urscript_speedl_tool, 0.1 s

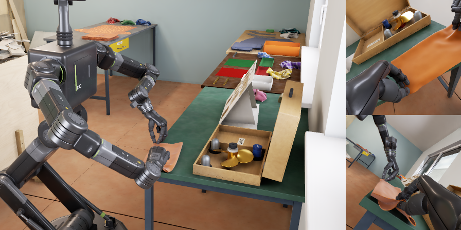R -46 721 1354, 14 70 70, 14 -72 68, 0, tips 17 39 125, 26 51 126, 9 51 126, -10 43 56, -22 42 51. L -59 737 1592, -5 98 -17, -96 0 27, 3, tips 15 -38 125, 23 -56 126, 6 -56 125, -10 -40 66, -22 -39 60. Base. Camera 1556, 1 36 93, 100 -2 0

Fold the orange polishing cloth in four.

speedl(in_tool([0.006, 0.053, -0.002, 0.20, 0.04, -0.06]), a=5) # right
rq_move(255) # right
set_thumb([0.000, 0.000, 0.000]) # right
set_index([0.000, 0.000, 0.000]) # right
set_middle([0.000, 0.000, 0.000]) # right
set_ring([0.000, 0.000, 0.000]) # right
set_little([0.000, 0.000, 0.000]) # right
speedl(in_tool([0.000, 0.000, 0.000, 0.00, 0.00, 0.00]), a=5) # left
rq_move(247) # left
set_thumb([0.000, 0.000, 0.000]) # left
set_index([0.000, 0.000, 0.000]) # left
set_middle([0.000, 0.000, 0.000]) # left
set_ring([0.000, 0.000, 0.000]) # left
set_little([0.000, 0.000, 0.000]) # left
set_base([0.000, 0.000, 0.00])
